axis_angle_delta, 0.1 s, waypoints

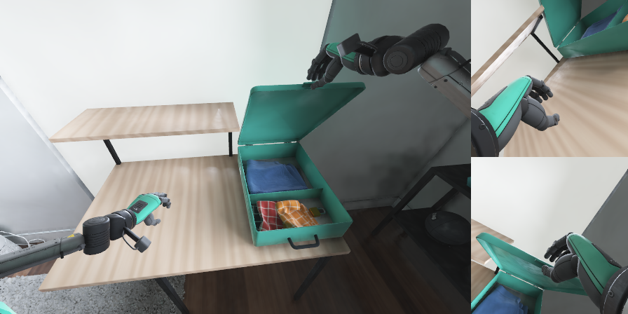R 637 -150 529, 49 31 -81, 81 18 56, 15, tips 15 32 124, 21 61 125, 4 61 126, -13 62 122, -27 64 110. L 431 303 135, 37 -2 -93, -90 26 -36, 40, tips 15 -19 124, 21 -74 125, 4 -75 125, -13 -74 122, -28 -77 109. Base. Head 6 37. Camera 97 9 675, 77 8 -63, 11 -99 0

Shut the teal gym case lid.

right position: -3.0 -0.3 -3.0; rotation: 0.84 0.11 0.53 0.7; gripper: 1.3; thumb: 0.0 0.3 -0.1; index: 0.0 0.0 0.0; middle: 0.0 0.0 0.0; ring: 0.0 0.0 0.0; little: 0.0 0.0 0.0
left position: 0.0 0.0 0.0; gripper: 4.2; thumb: 0.0 0.1 0.1; middle: 0.0 0.1 0.0; ring: 0.0 0.0 0.0; little: 0.0 0.0 0.0
base: 0.0 0.0 0.0
head: 0.1 0.1
